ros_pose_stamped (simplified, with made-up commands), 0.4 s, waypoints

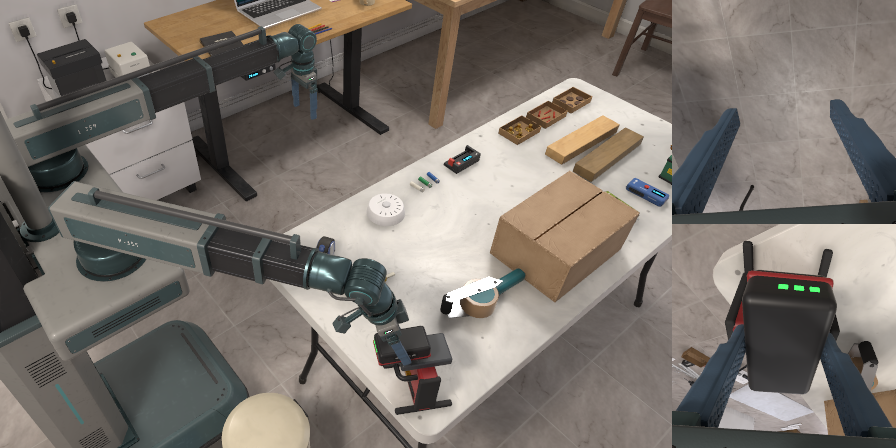R 431 -663 919, 31 -17 -94, 48 88 0, 60. L 794 169 904, 0 0 -100, 0 100 0, 80. Camera -83 -1095 1938, 44 55 -71, 78 -62 0
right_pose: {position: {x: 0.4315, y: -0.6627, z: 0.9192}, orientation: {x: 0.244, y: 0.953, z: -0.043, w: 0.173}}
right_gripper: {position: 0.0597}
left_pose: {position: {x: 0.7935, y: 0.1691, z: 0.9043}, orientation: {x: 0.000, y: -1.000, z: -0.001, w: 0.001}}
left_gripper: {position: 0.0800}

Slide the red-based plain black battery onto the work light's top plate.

right_pose: {position: {x: 0.4341, y: -0.6646, z: 0.9204}, orientation: {x: 0.244, y: 0.953, z: -0.043, w: 0.173}}
right_gripper: {position: 0.0497}
left_pose: {position: {x: 0.7933, y: 0.1693, z: 0.9041}, orientation: {x: 0.000, y: -1.000, z: 0.000, w: 0.001}}
